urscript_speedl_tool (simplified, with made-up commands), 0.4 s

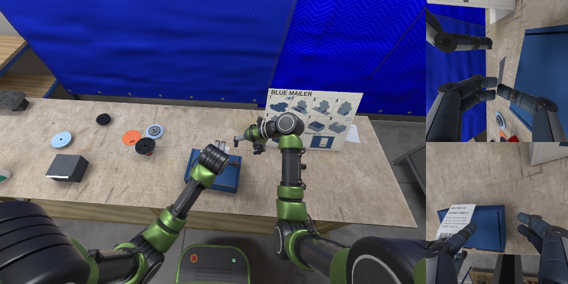R 141 716 430, -19 97 12, 96 21 -17, 70, tips 0 -44 146, 12 43 147, -12 43 147. L 30 719 421, 15 56 81, -10 83 -56, 0, tips 0 7 129, 12 -7 130, -12 -7 130. Base. Head 3 57. Camera 1792, 0 84 54, 100 0 0

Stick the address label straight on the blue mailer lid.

right: speedl(in_tool([-0.024, -0.140, 0.040, 0.00, 0.00, 0.00]), a=5)
right: rq_move(113)
right: set_thumb([0.000, 0.000, 0.000])
right: set_index([0.000, 0.000, 0.000])
right: set_middle([0.000, 0.000, 0.000])
left: speedl(in_tool([-0.001, 0.087, -0.024, 0.00, 0.00, 0.00]), a=5)
left: rq_move(255)
left: set_thumb([0.000, 0.000, 0.000])
left: set_index([0.000, 0.000, 0.000])
left: set_middle([0.000, 0.000, 0.000])
set_base([0.000, 0.000, 0.000])
set_head([0.00, 0.00])
